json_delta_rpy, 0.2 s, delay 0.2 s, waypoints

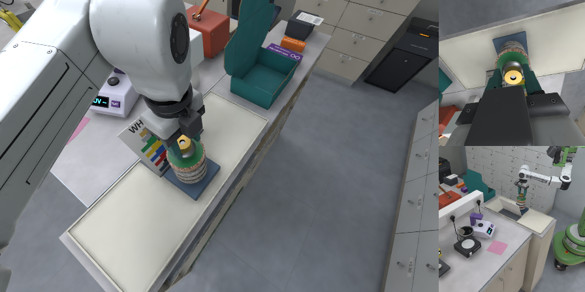R 690 304 192, 0 0 -100, -88 48 0, 47. Base. Head 8 60. Camera 508 205 520, 49 7 -87, 14 -99 0

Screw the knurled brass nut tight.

{"arm": {"position": {"x": 5.9, "y": 0.8, "z": 0.0}, "rotation": {"roll": 0.4, "pitch": -0.3, "yaw": 55.3}}, "base": {"forward": 0.1, "left": -0.3, "turn_left": 0.0}}
